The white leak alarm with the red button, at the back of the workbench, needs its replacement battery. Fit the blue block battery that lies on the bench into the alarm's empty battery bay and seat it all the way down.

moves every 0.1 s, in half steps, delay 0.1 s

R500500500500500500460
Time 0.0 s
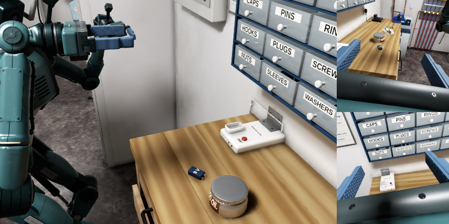C531 R478547409596507528529493405110e421607354 L454587517540509409409512461110e403650576

R506512504501504504460
R514530509501508508460
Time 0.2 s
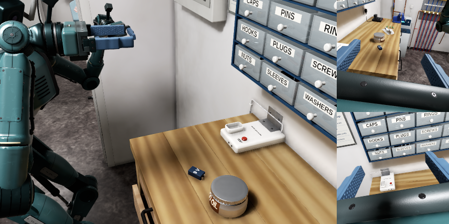C531 R478547409596507528529493404105e421607354 L454587517540509409409512461110e403650576

R524554516503514514460
R534576521506520521462
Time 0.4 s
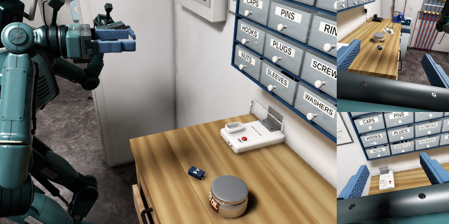C531 R480551410596511524525494403087e421606354 L454587517540509409409512461110e403650576

R538588526506524526500
R539592528506526526500
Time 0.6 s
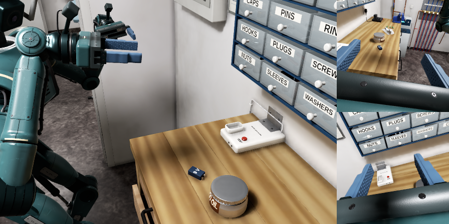C531 R484560413597518517518499402069e421606354 L454587517540509409409512461110e403650576

R539592528506526526500
R538592526506526526500
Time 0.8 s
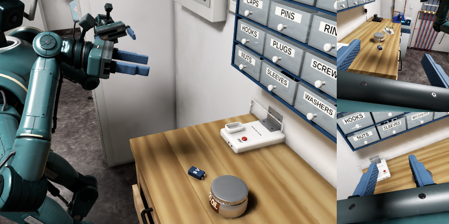C531 R488570416596527508508502400053e426606357 L454587517540509409409512461110e403650576

R537594524507526527500e548512539
R536594525507524527500e531496524
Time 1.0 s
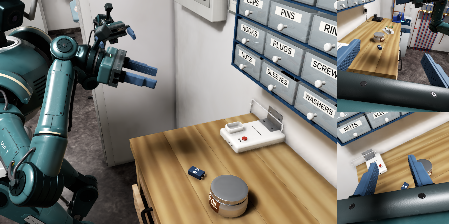C531 R492579418593536500498505400053e432608361 L454587517540509409409512461110e403650576

R534594521506524526500e524488518
R533594519506526526500e524482516
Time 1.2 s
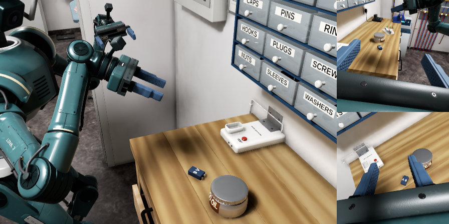C531 R496589421589545493489506401053e435608364 L454587517540509409409512461110e403650576

R533596519506526526500e525480520
R533596517508526525500e527484526
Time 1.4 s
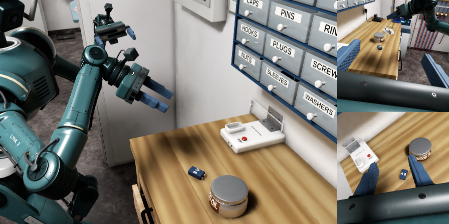C531 R500599422583553485478507403053e438607366 L454587517540509409409512461110e403650577

R530600516508524525500e526494528
R531598513507524527500e527500530
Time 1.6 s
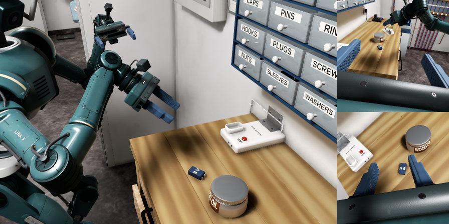C531 R503609424577561479468508405053e441605369 L454587517540509409409512461110e403650577

R528596510507524527500e525504531
R525600509506524526500e526504533
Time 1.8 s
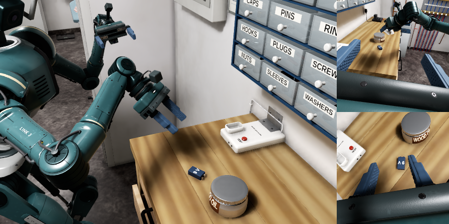C531 R507619426568569474459506409053e444605372 L454587517540509409409512461110e403650576

R526598505506524526500e524510533
R523596499508526525500
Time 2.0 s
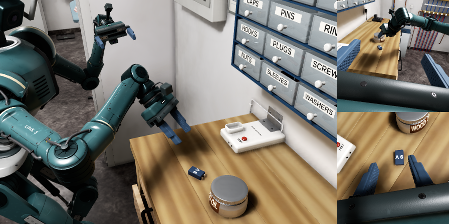C531 R510630426559575470451504413053e446605375 L454587517540509409409512461110e403650576

R517586495506520519500
R513564495503510512500
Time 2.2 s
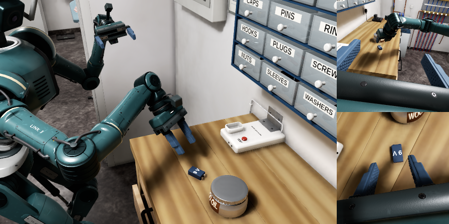C531 R512640426548581467442501418053e449607379 L454587517540509409409512461110e403650577

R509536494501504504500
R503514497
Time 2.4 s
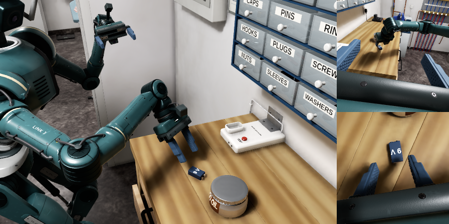C531 R513646426545583466440499420053e449610381 L454587517540509409409512461110e403650576

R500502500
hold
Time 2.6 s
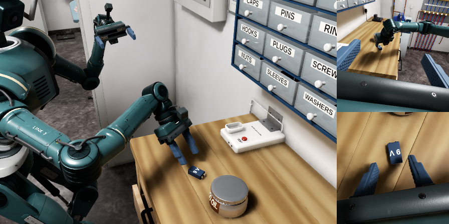C531 R514647425545583466440500420053e449611381 L454587517540509409409512461110e403650577

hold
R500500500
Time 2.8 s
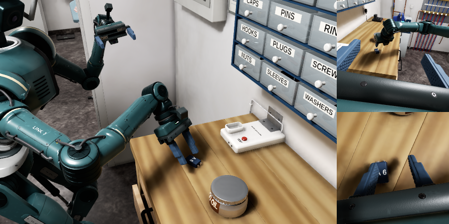C531 R513647426545583466440500420053e449611381 L454587517540509409409512461110e403650577

R500500504
R498496522500504500500
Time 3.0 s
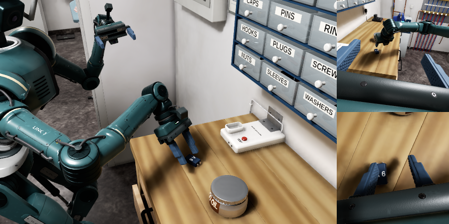C531 R513647426545583466440500420053e449611381 L454587517540509409409512461110e403650576

R500500537500506500500
R512524530500510500500
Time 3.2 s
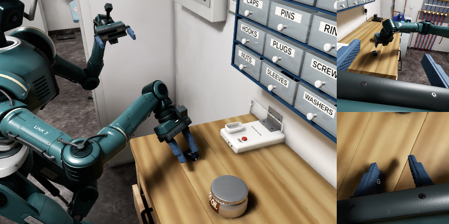C531 R513646429544583466439500421053e450611383 L454587517540509409409512461110e403650577

R522546511500510500500
R522544496
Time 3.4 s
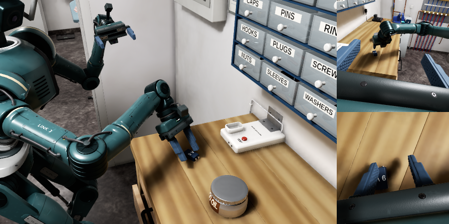C531 R515650431543583464436500423053e452612386 L454587517540509409409512461110e403650576

R514530492500502500500
R507518495
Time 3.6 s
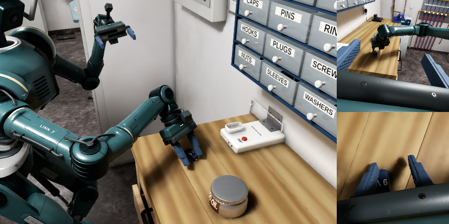C531 R517653430543583463434500425053e453614388 L454587517540509409409512461110e403650576

hold
hold
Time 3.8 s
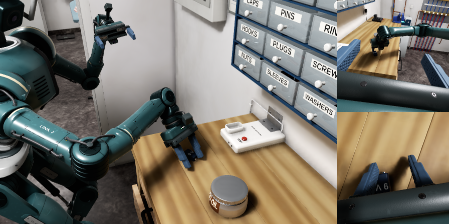C531 R518655430542583463434500425053e453615388 L454587517540509409409512461110e403650576

R497500499500500500460
R499500498500500500460
